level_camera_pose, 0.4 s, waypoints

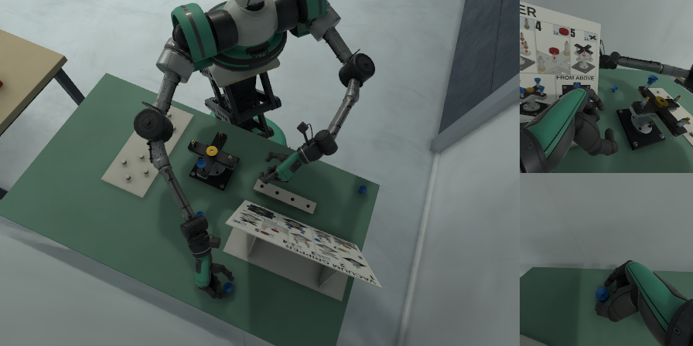R -32 976 9, 68 65 -33, -44 0 -90, 22, tips 15 21 125, 15 73 125, 6 43 74, -10 40 66, -21 39 60. L 74 879 377, -72 64 28, 37 0 93, 24, tips 16 -20 107, 17 -74 107, 7 -44 74, -9 -40 66, -21 -39 59. Base. Camera 1004, 7 92 37, 100 -8 0
R492744252568565467456500410022t500500500i500500500m500500500r500500500l500500500 L519720344428564528537500593024t500500500i500500500m500500500r500500500l500500500 B500500500

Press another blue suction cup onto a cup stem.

R492745252568565467456500410012t500508500i500493500r500500499 Lt501501500r500500499
